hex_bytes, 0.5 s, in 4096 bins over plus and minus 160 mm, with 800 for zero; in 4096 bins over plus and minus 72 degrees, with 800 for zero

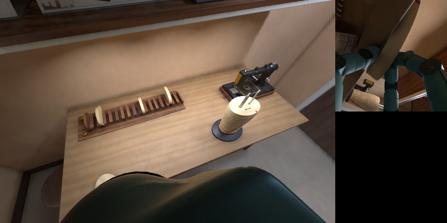R -280 781 15, -1 3 100, -1 -100 3, 11, tips 0 -25 153, 7 4 152, -7 4 148. Base. Head -36 54. Camera 801, 0 81 59, 100 0 0

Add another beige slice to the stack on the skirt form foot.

7FC91E7F38098007FED9180087679979F7C57818557D87B1800800800800800
